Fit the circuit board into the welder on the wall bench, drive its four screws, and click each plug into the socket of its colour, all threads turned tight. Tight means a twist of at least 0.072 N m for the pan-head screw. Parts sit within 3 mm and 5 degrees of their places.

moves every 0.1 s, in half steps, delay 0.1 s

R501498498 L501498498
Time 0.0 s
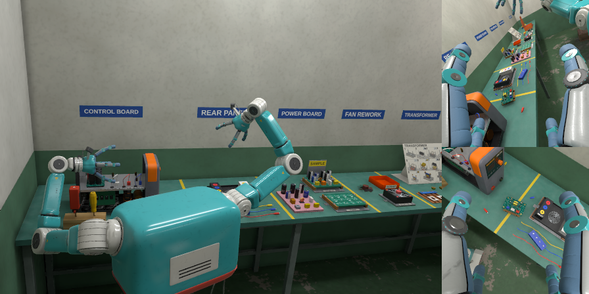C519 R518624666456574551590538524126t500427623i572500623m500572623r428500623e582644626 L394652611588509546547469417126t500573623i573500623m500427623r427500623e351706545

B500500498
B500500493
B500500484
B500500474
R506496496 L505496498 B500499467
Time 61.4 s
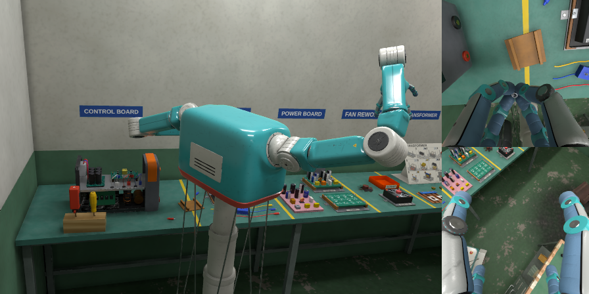C519 R651556559546574549533538413126t500427623i572500623m500572623r428500623e616575492 L462692721500600500555500583006t500509623i510500624m500489624r490500623e404629679

L402448506500498500500e474492429
L403450504499496502500e484512431
L401454505e489508441
L399460505499498502500e489498447
L397466504500498500500e495508454
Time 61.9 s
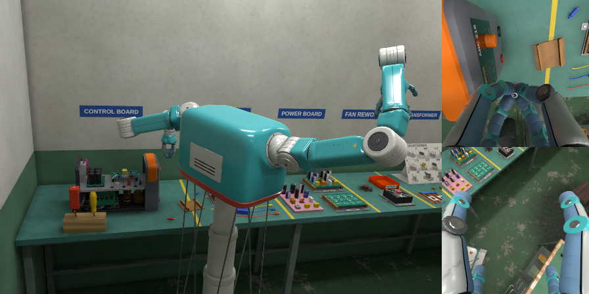C519 R651556559546574549533538413126t500427623i572500623m500572623r428500623e616575492 L436678722500600500553500585006t500509623i510500624m500489624r490500623e397626661

L395474503500498500500e498508463
L393488503499498502500
L393502503499498502500
L395518503e505518487
L397532502500498500500e509530493
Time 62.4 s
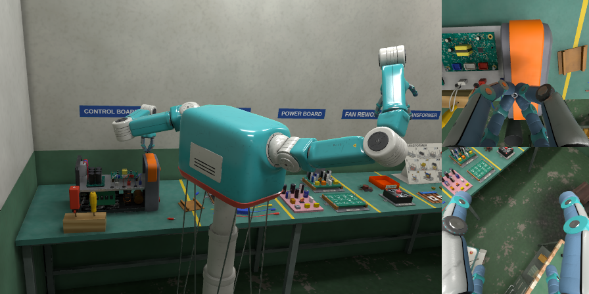C519 R651556559546574549533538413126t500427623i572500623m500572623r428500623e616575492 L407674723500600500552500586006t500509623i510500624m500489624r490500623e396625652

L404544502500496500500e506518500
L406552503e506510508
L413560501501498503500e507514517
L417566500e508518524
L423570501e510520531
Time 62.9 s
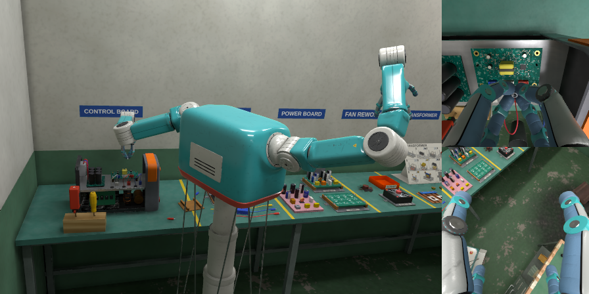C519 R651556559546574549533538413126t500427623i572500623m500572623r428500623e616575492 L381686723501600500550500587006t500509623i510500624m500489624r490500623e398630653

L428568500499500502500e513520541
L445554500
L462538499
L479522499
L489510500
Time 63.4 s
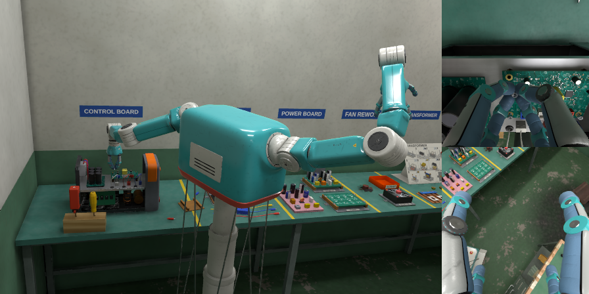C519 R651556560546574549533538413126t500427623i572500623m500572623r428500623e616575492 L364703723500600500549500587006t500509623i510500624m500489624r490500623e401635663

L496502501
hold
hold
L499502504
L495506507
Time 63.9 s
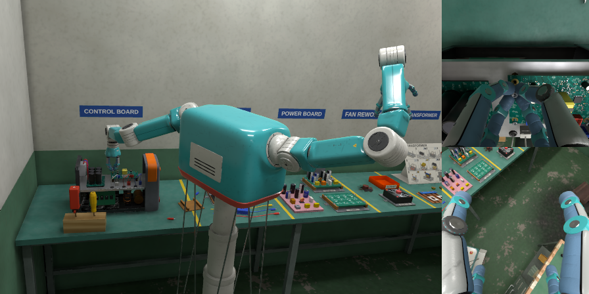C519 R651556559546574549533538413126t500427623i572500623m500572623r428500623e616575492 L363705723500600500549500587006t500509623i510500624m500489624r490500623e401635664

L497508508
L499508502
L500508500
L501508498
L500504500
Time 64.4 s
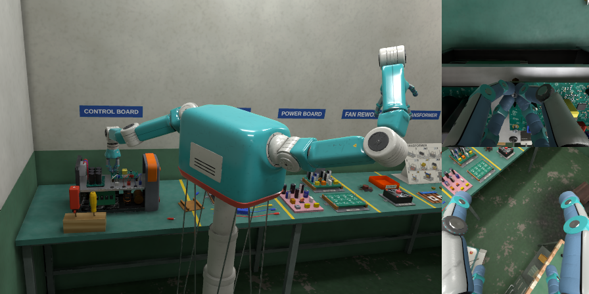C519 R651556559546574549533538413126t500427623i572500623m500572623r428500623e616575492 L362707725500600500549500587006t500509623i510500624m500489624r490500623e402636667

hold
hold
hold
Lt500499499i499500499m500501499r501500499
Lt500499500i499500500m500501500r501500500
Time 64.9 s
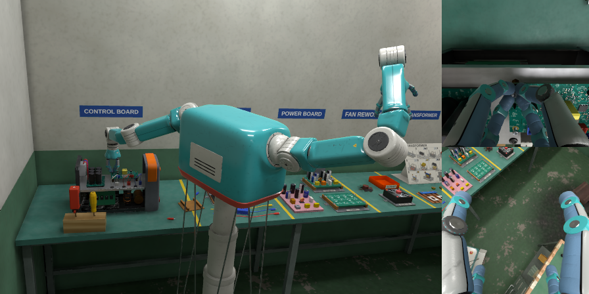C519 R651556559546574549533538413126t500427623i572500623m500572623r428500623e616575492 L362708725500600500549500587006t500509623i510500624m500489624r490500623e402636667

Lt500502500i502500500m500498500r498500500
Lt500503500i503500500m500497500r497500500
Lt500504500i504500500m500496500r496500500
Li503500500m500498500r498500500
Lt500502500m500500499
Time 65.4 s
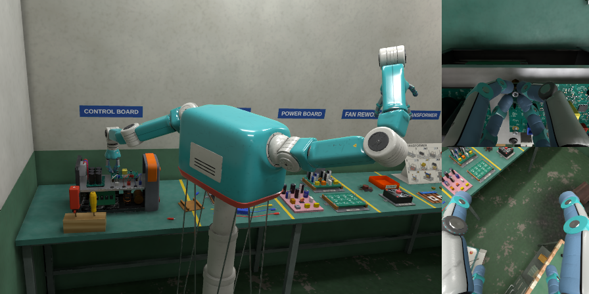C519 R651556559546574549533538413126t500427623i572500623m500572623r428500623e616575492 L362708725500600500549500587013t500512623i513500624m500486624r487500623e402636667

Lm500501500
Li500500499m500501500
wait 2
L503482499t500505500i505500500m500495500r495500500
L509462499
L525440500
L546428501500498500500e483482458
L565424502e486484457
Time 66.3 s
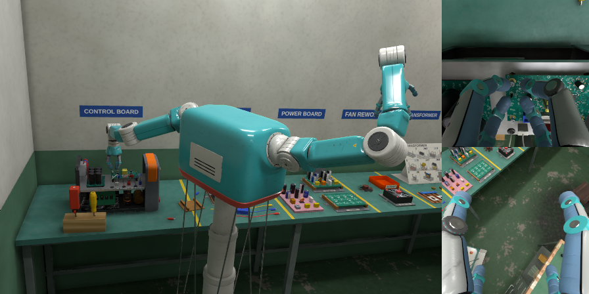C519 R651556559546574549533538413126t500427623i572500623m500572623r428500623e616575492 L365701725500600500549500587022t500518623i518500623m500482623r483500623e400633663

L578426502501496498500e488484462
L586432503501494498500e491486471
L592440503500492500500e496492482
L597450502500492500500e499498491
L601458502501492498500e501504498
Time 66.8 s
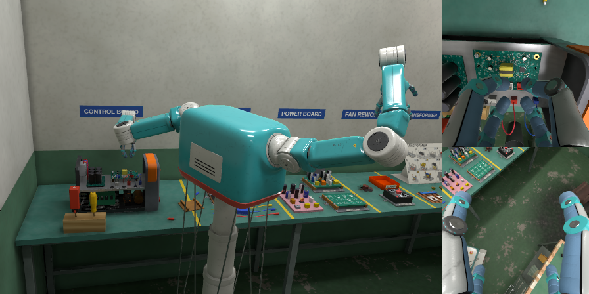C519 R651556559546574549532538413126t500427623i572500623m500572623r428500623e616575492 L386682725499600500545500589023t500518623i518500623m500481624r482500624e397629653

L604468499499492497500e504510506
L607476497499492497500
L609488496500490500500
L610500494500490500500
L607514491501492498500
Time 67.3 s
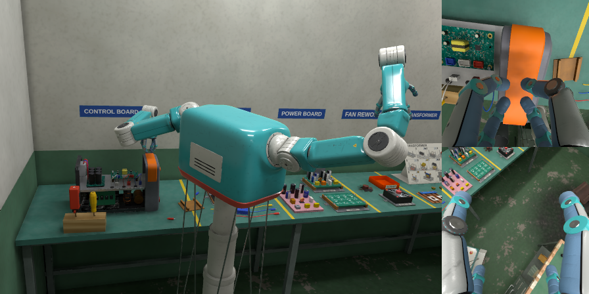C519 R651556559546574549533538413126t500427623i572500623m500572623r428500623e616575492 L415675725499600500538500592023t500518623i518500623m500481624r482500624e398632655

L603524490501492498500
L600536488500490500500e511516529
L598544488500490500500e513514534
L596552487501492498500
L593554490501492498500
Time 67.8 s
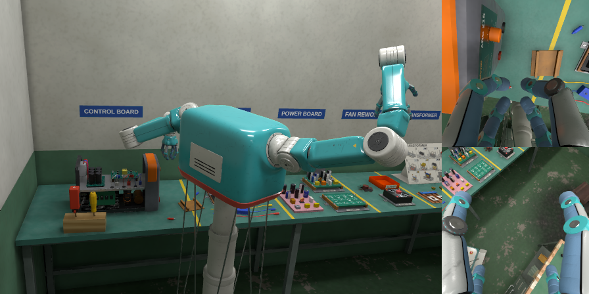C519 R651556559546574549533538413126t500427623i572500623m500572623r428500623e616575492 L443683722499600500530500595023t500518623i518500623m500481624r482500624e402638663

L591556490501490498500
L590558491500490500500
L592558492500492500500
L591558494501492498500e552544538
L591558494501492498500e551536541
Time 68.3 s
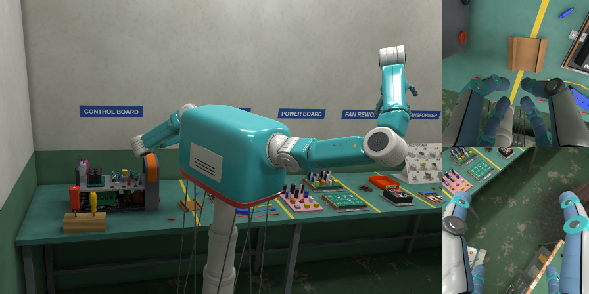C519 R651556559546574549533538413126t500427623i572500623m500572623r428500623e616575492 L468699719499600500522500597023t500518623i518500623m500481624r482500624e413651672

L591558494500492500500
L589558493500490500500
L591558494501490498500
L591556494501492498500e568532528
L591556494500492500500e572528530
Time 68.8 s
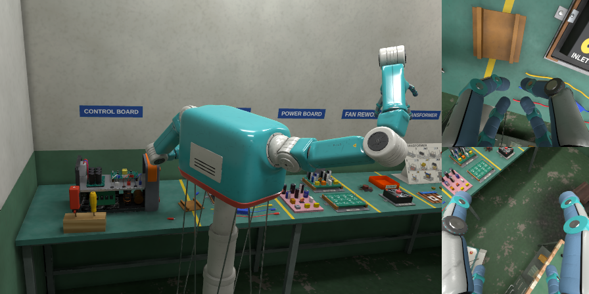C519 R651556560546574549533538413126t500427623i572500623m500572623r428500623e616575492 L493715718500600500514500599023t500518623i518500623m500481624r482500624e431664680

L589558495500492500500
L589558493501492498500
L588556491e576518520
L582554491500496500500e572510523
L564544493e559506519
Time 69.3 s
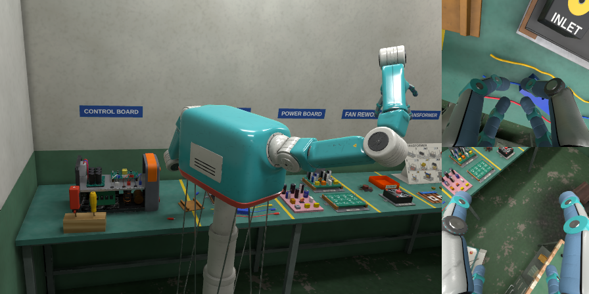C519 R651556559546574549533538413126t500427623i572500623m500572623r428500623e616575492 L518732716500600500507500600023t500518623i518500623m500481624r482500624e452671687

L545532493e541500515
L525518496e524498511
L513508498
L505502498
hold
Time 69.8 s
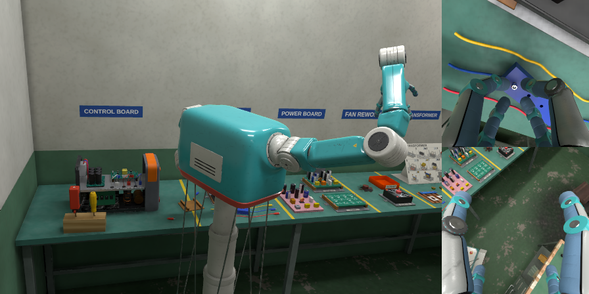C519 R651556559546574549533538413126t500427623i572500623m500572623r428500623e616575492 L529740715500600500506500600023t500518623i518500623m500481624r482500624e463672690

hold
hold
L499512497t500497499i497500499m500504498r504500498
L498524493t500493497i491500496m500510495r510500495
L498526495t500498499i497500499m500504499r504500499
L499522497t500501501i501500501m500498501r498500501
